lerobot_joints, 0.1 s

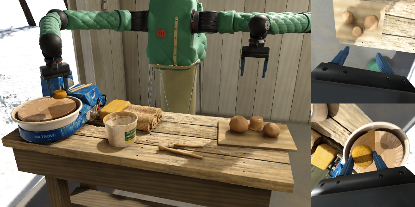R joints 99 36 -102 73 99 -85 -15, 963 -266 199, 0 0 -100, 77 -64 0, 54. L joints 105 83 -98 118 89 -84 31, 651 517 236, 20 -2 -98, -8 -100 0, 79. Torso joints 609. Camera 1943 480 633, -88 -28 -39, -29 96 -3
{"right_j1.pos": 99.4, "right_j2.pos": 35.8, "right_j3.pos": -102.3, "right_j4.pos": 72.5, "right_j5.pos": 99.0, "right_j6.pos": -85.3, "right_j7.pos": -14.6, "right_grip.pos": 49, "left_j1.pos": 105.2, "left_j2.pos": 83.0, "left_j3.pos": -98.4, "left_j4.pos": 118.2, "left_j5.pos": 88.5, "left_j6.pos": -84.4, "left_j7.pos": 30.5, "left_grip.pos": 72, "t1.pos": 608.7}

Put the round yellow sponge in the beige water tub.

{"right_j1.pos": 99.3, "right_j2.pos": 35.4, "right_j3.pos": -102.1, "right_j4.pos": 72.4, "right_j5.pos": 99.1, "right_j6.pos": -85.5, "right_j7.pos": -14.5, "right_grip.pos": 48, "left_j1.pos": 105.2, "left_j2.pos": 83.1, "left_j3.pos": -98.4, "left_j4.pos": 118.2, "left_j5.pos": 88.5, "left_j6.pos": -84.5, "left_j7.pos": 30.6, "left_grip.pos": 72, "t1.pos": 608.8}
